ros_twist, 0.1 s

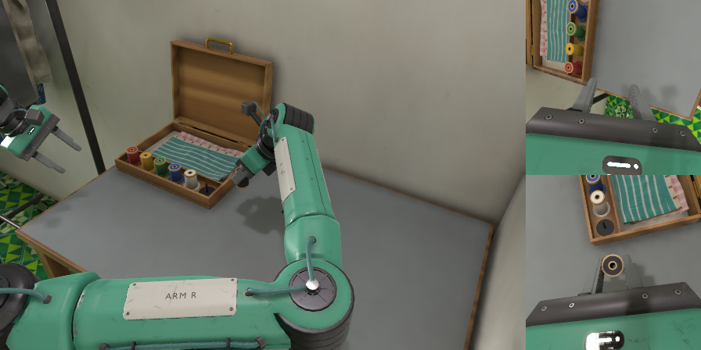R 571 -385 107, 15 56 -81, 97 -26 0, 29. L 455 -3 142, 40 -33 -86, -86 18 -47, 51. Base. Camera -118 -672 676, 75 26 -61, 33 -95 0

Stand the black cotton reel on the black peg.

right_twist: {linear: {x: 0.005, y: 0.124, z: -0.023}, angular: {x: 0.00, y: 0.02, z: 0.13}}
right_gripper: {position: 0.026}
left_twist: {linear: {x: 0.000, y: 0.000, z: 0.000}, angular: {x: 0.00, y: 0.00, z: 0.00}}
left_gripper: {position: 0.051}
cmd_vel: {linear: {x: 0.000, y: 0.000}, angular: {z: 0.00}}
